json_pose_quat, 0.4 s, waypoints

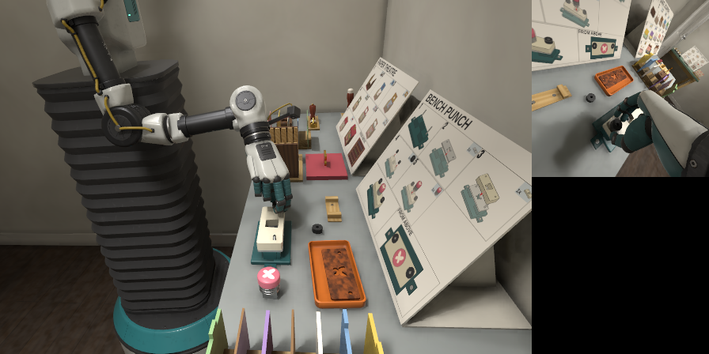R 436 -392 72, -1 0 -100, 36 -93 -1, 28, tips 15 25 124, 24 68 126, 6 67 125, -10 40 63, -21 39 57. Base. Camera 439 -999 460, -3 88 -47, 100 0 -7
{"arm": {"position": [0.436, -0.392, 0.072], "rotation": [0.003, -0.983, -0.182, 0.004], "gripper": 0.028, "thumb": [0.015, 0.025, 0.124], "index": [0.024, 0.068, 0.126], "middle": [0.006, 0.067, 0.125], "ring": [-0.010, 0.040, 0.063], "little": [-0.021, 0.039, 0.057]}, "base": [0.000, 0.000, 0.000]}

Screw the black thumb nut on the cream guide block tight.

{"arm": {"position": [0.434, -0.393, 0.072], "rotation": [0.002, -0.809, -0.588, 0.000], "gripper": 0.027, "index": [0.023, 0.067, 0.125], "ring": [-0.010, 0.040, 0.066], "little": [-0.021, 0.039, 0.059]}}
